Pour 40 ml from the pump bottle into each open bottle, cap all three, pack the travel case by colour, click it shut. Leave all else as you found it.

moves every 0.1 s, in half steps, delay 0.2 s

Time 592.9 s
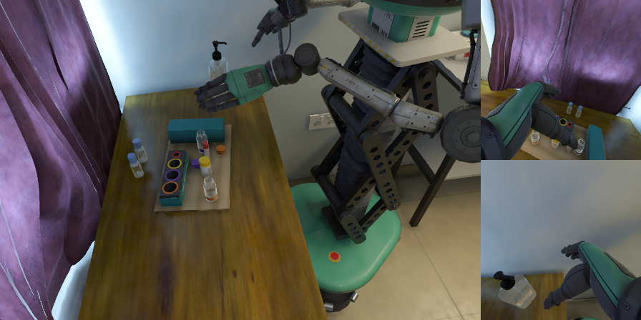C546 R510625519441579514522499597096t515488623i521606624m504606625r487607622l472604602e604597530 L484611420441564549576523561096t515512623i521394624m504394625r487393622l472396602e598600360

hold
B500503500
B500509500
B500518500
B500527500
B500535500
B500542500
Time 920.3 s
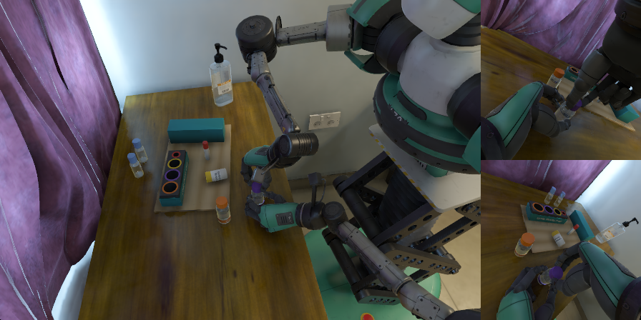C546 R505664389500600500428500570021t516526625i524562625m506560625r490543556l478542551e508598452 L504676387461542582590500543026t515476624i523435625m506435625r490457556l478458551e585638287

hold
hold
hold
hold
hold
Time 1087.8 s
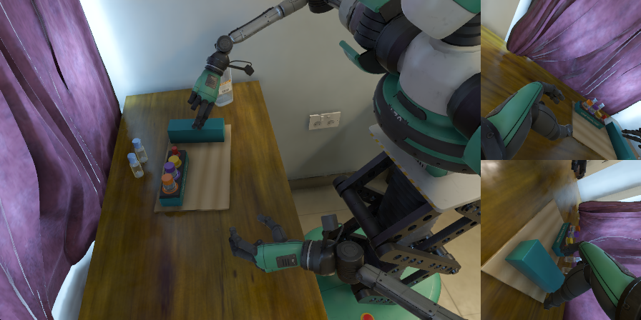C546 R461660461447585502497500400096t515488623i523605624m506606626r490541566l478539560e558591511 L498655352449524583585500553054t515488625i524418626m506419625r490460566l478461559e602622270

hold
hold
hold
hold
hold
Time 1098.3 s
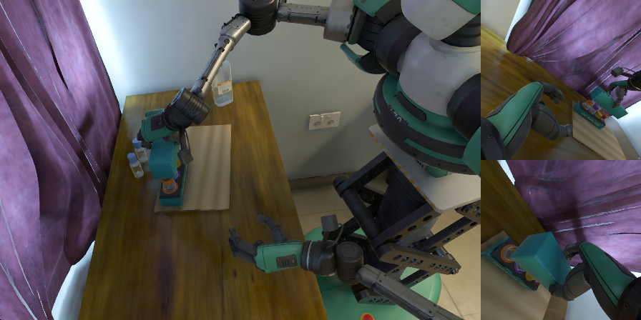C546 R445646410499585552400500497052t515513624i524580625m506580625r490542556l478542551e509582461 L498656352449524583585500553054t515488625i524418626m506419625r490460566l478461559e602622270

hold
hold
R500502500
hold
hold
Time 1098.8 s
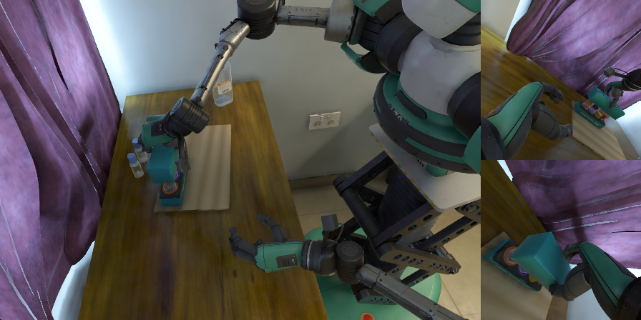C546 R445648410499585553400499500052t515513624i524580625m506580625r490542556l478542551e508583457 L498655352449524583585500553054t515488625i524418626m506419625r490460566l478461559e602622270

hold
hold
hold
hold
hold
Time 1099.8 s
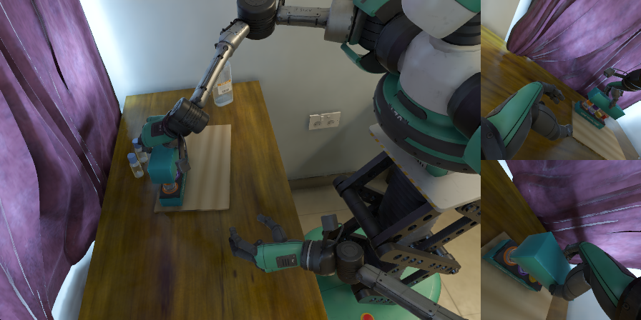C546 R445648410499585553400500500052t515513624i524580625m506580625r490542556l478542551e508583457 L498655352449524583585500553054t515488625i524418626m506419625r490460566l478461559e602622270

hold
hold
hold
hold
hold
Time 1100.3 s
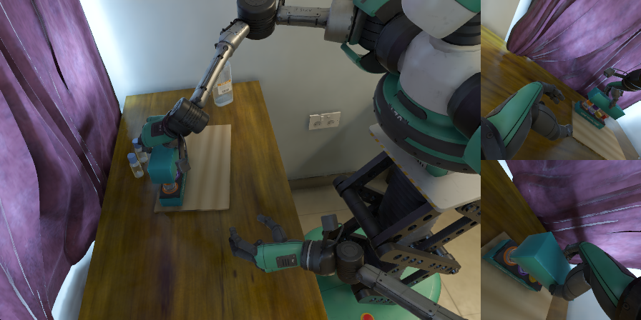C546 R445648410499585553400500500052t515513624i524580625m506580625r490542556l478542551e508583457 L498655352449524583585500553054t515488625i524418626m506419625r490460566l478461559e602622270

hold
hold
hold
hold
hold
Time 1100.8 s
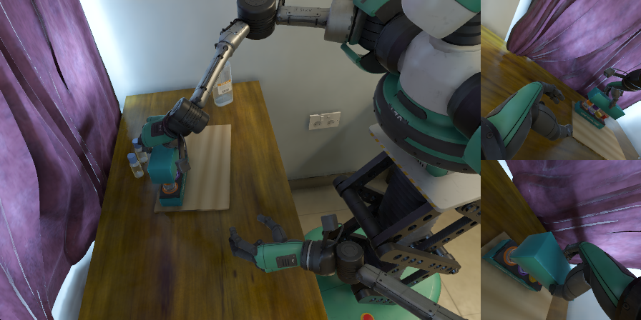C546 R445648410499585553400500500052t515513624i524580625m506580625r490542556l478542551e508583457 L498655352449524583585500553054t515488625i524418626m506419625r490460566l478461559e602622270

hold
hold
hold
hold
hold
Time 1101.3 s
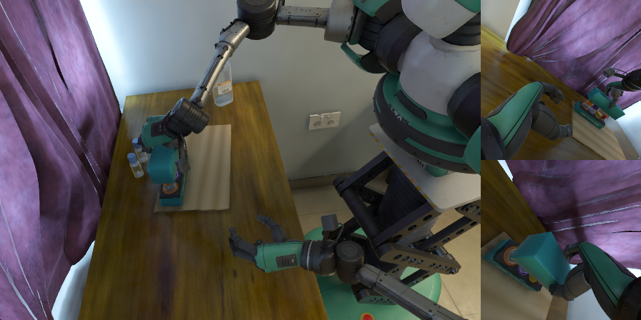C546 R445648410499585553400500500052t515513624i524580625m506580625r490542556l478542551e508583457 L498655352449524583585500553054t515488625i524418626m506419625r490460566l478461559e602622270

hold
hold
hold
hold
R502514501499500498500
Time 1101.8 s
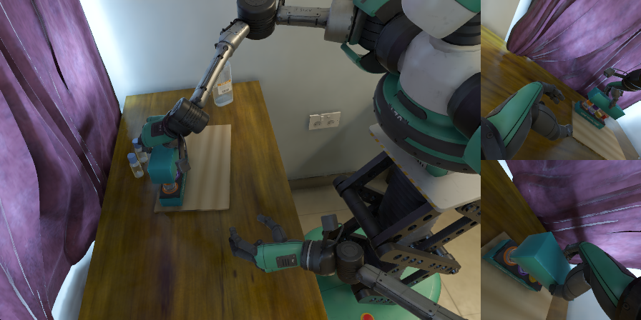C546 R445648410499585553400500500052t515513624i524580625m506580625r490542556l478542551e508583457 L498655352449524583585500553054t515488625i524418626m506419625r490460566l478461559e602622270

R502528501497500495500
R502540501
R502542501
R500536500
R500528500
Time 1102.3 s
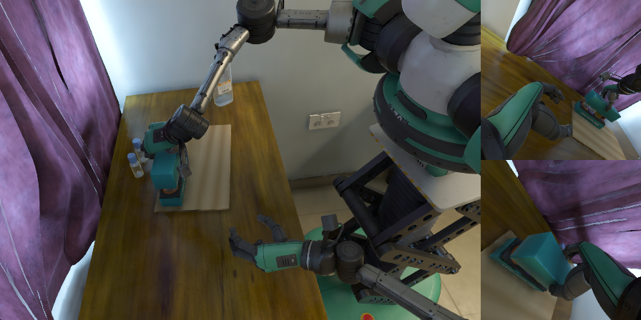C546 R445655410501585552400502500052t515513624i524580625m506580625r490542556l478542551e508585457 L498655352449524583585500553054t515488625i524418626m506419625r490460566l478461559e602622270

R500516500
hold
hold
hold
hold
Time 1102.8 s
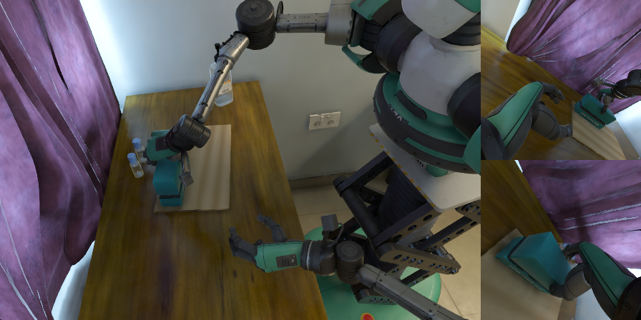C546 R445660410501585552400502500052t515513624i524580625m506580625r490542556l478542551e508589456 L498655352449524583585500553054t515488625i524418626m506419625r490460566l478461559e602622270

hold
hold
hold
hold
hold
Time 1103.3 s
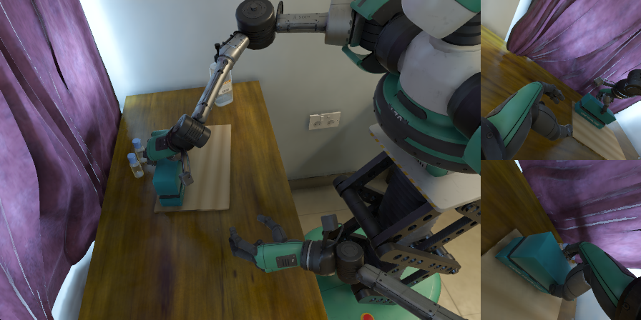C546 R445660410501585552400502500052t515513624i524580625m506580625r490542556l478542551e508589456 L498655352449524583585500553054t515488625i524418626m506419625r490460566l478461559e602622270

hold
hold
hold
hold
hold
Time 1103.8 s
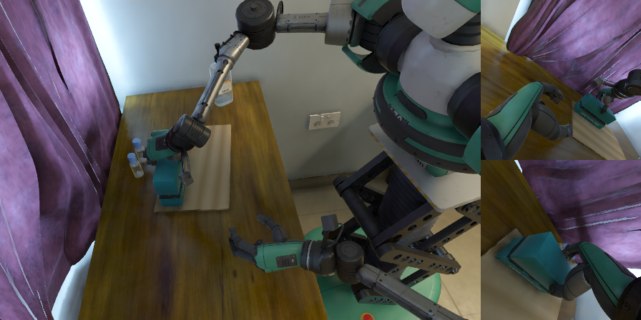C546 R445660410501585552400502500052t515513624i524580625m506580625r490542556l478542551e508589456 L498655352449524583585500553054t515488625i524418626m506419625r490460566l478461559e602622270

hold
hold
hold
hold
hold
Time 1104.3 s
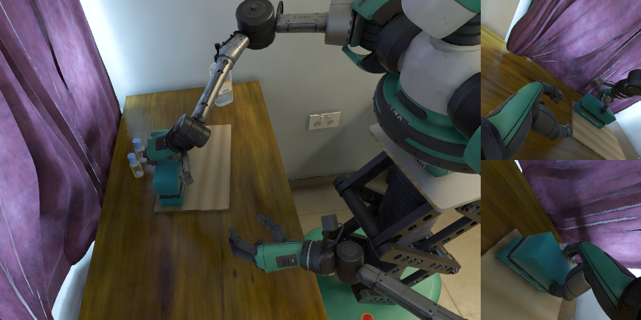C546 R445660410501585552400502500052t515513624i524580625m506580625r490542556l478542551e508589456 L498655352449524583585500553054t515488625i524418626m506419625r490460566l478461559e602622270

hold
hold
hold
hold
hold
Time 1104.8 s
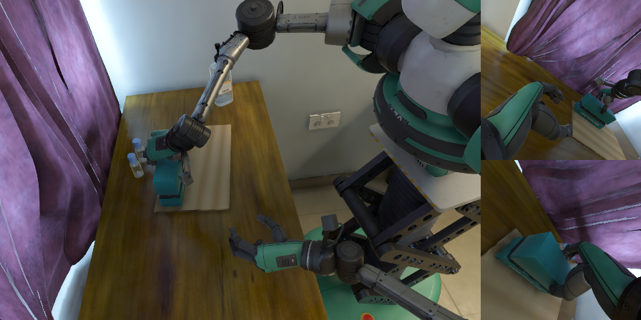C546 R445660410501585552400502500052t515513624i524580625m506580625r490542556l478542551e508589456 L498655352449524583585500553054t515488625i524418626m506419625r490460566l478461559e602622270

hold
hold
hold
hold
hold
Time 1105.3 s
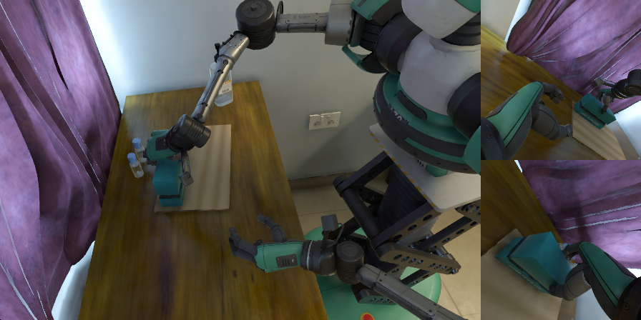C546 R445660410501585552400502500052t515513624i524580625m506580625r490542556l478542551e508589456 L498655352449524583585500553054t515488625i524418626m506419625r490460566l478461559e602622270

hold
hold
hold
hold
hold
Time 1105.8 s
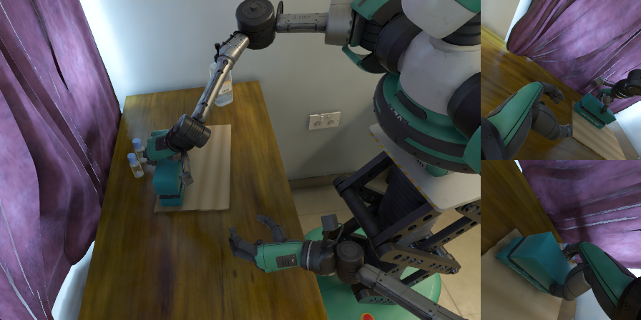C546 R445660410501585552400502500052t515513624i524580625m506580625r490542556l478542551e508589456 L498655352449524583585500553054t515488625i524418626m506419625r490460566l478461559e602622270

hold
hold
hold
hold
hold
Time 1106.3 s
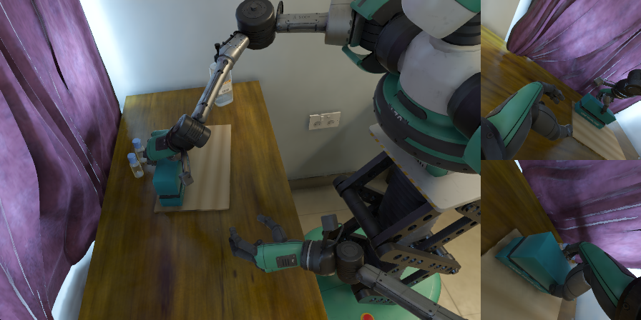C546 R445660410501585552400502500052t515513624i524580625m506580625r490542556l478542551e508589456 L498655352449524583585500553054t515488625i524418626m506419625r490460566l478461559e602622270

hold
hold
hold
hold
hold
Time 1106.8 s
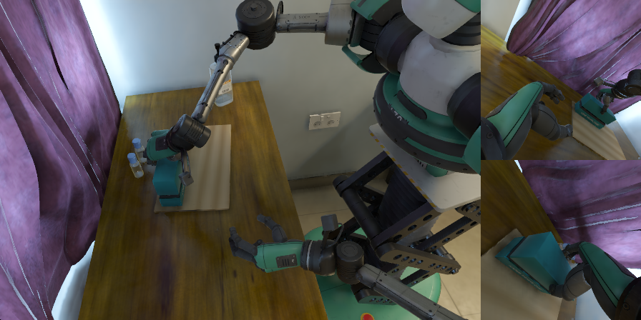C546 R445660410501585552400502500052t515513624i524580625m506580625r490542556l478542551e508589456 L498655352449524583585500553054t515488625i524418626m506419625r490460566l478461559e602622270

hold
hold
hold
hold
hold
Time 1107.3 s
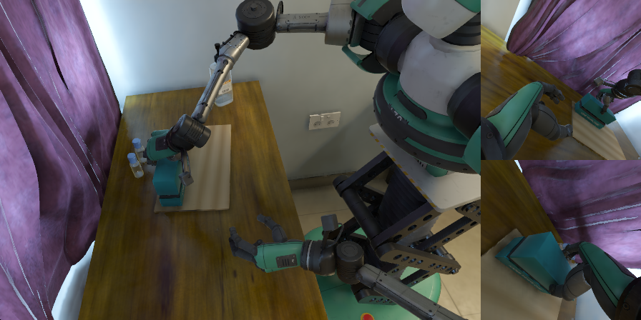C546 R445660410501585552400502500052t515513624i524580625m506580625r490542556l478542551e508589456 L498655352449524583585500553054t515488625i524418626m506419625r490460566l478461559e602622270

hold
hold
hold
hold
hold
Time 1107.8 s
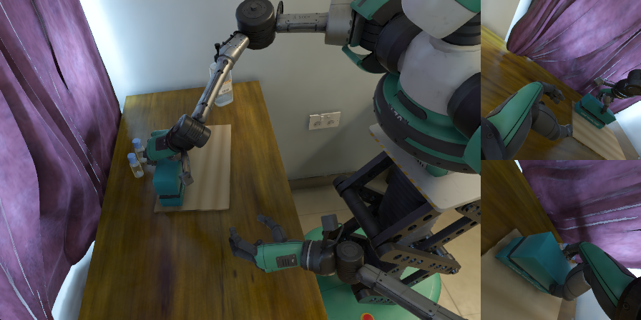C546 R445660410501585552400502500052t515513624i524580625m506580625r490542556l478542551e508589456 L498655352449524583585500553054t515488625i524418626m506419625r490460566l478461559e602622270

hold
hold
hold
hold
hold
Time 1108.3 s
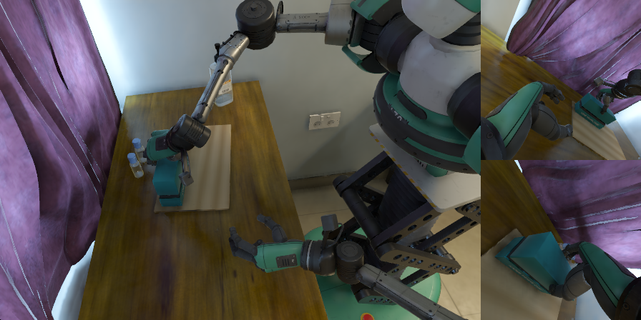C546 R445660410501585552400502500052t515513624i524580625m506580625r490542556l478542551e508589456 L498655352449524583585500553054t515488625i524418626m506419625r490460566l478461559e602622270

hold
hold
hold
hold
hold
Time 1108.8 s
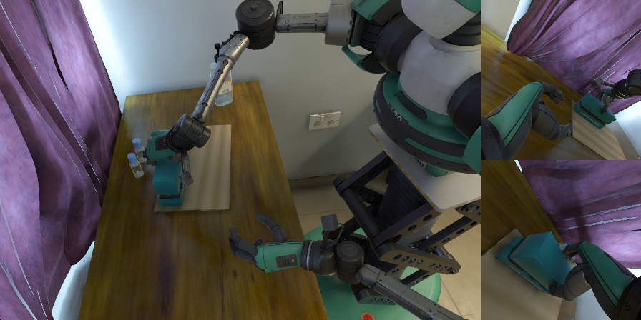C546 R445660410501585552400502500052t515513624i524580625m506580625r490542556l478542551e508589456 L498655352449524583585500553054t515488625i524418626m506419625r490460566l478461559e602622270

hold
R501500502
R499502502499500502500
R499504502
R502506501
